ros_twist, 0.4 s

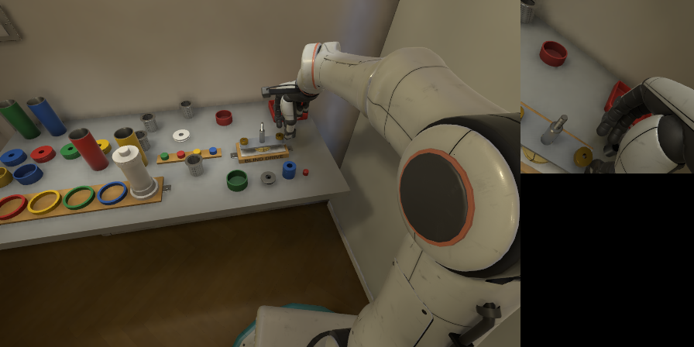R 653 147 69, 1 0 -100, 96 28 0, 35, tips 21 40 177, 34 96 178, 9 96 178, -14 57 93, -30 55 85. Base. Camera 20 164 556, 66 7 -74, 10 -100 0

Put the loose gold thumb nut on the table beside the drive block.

twist: {linear: {x: -0.068, y: 0.037, z: 0.005}, angular: {x: 0.00, y: 0.00, z: 0.00}}
gripper: {position: 0.023}
thumb: {thumb_x: 0.000, thumb_y: 0.010, thumb_z: 0.000}
index: {index_x: 0.000, index_y: -0.017, index_z: 0.000}
middle: {middle_x: 0.000, middle_y: -0.018, middle_z: 0.000}
ring: {ring_x: 0.000, ring_y: 0.000, ring_z: 0.000}
little: {little_x: 0.000, little_y: 0.000, little_z: 0.000}
cmd_vel: {linear: {x: 0.000, y: 0.000}, angular: {z: 0.000}}
